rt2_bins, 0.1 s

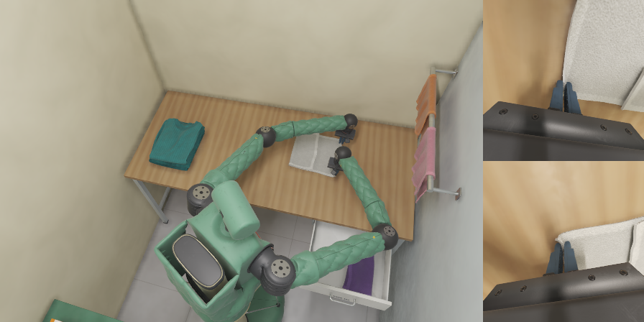R 824 -1 835, -4 8 -100, -47 88 9, 5. L 1026 108 836, -4 8 -100, -47 88 9, 5. Base. Camera -186 -517 2698, 31 44 -84, 72 -69 -10

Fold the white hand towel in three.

0 127 129 128 128 128 128 239 128 129 128 128 128 128 240 128 128 128
